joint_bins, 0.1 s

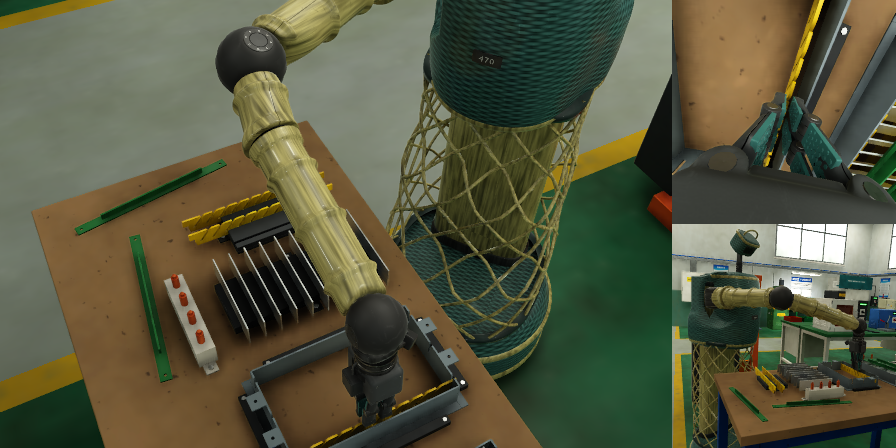R joints 95 11 70 71 101 70 -87, 876 88 68, 3 4 -100, 58 81 5, 8. Torso joints 701. Base. Camera 1397 290 1166, -58 -30 -76, -46 89 0

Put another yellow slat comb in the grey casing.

131 135 128 139 128 128 131 20 128 128 128 128
